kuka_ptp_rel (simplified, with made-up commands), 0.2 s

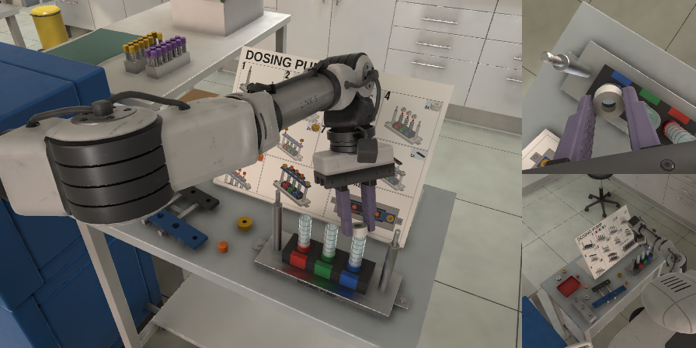R joints 77 99 -101 71 82 -97 -55, 640 -490 125, -29 -30 -91, -73 68 0, 27. Torso joints 690. Base. Camera 167 -597 579, 68 41 -61, 50 -86 -1

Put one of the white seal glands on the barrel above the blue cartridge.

PTP_REL {A1 0.48, A2 0.02, A3 0.06, A4 0.14, A5 -0.10, A6 0.09, A7 -0.32}
GRIP(18.8)
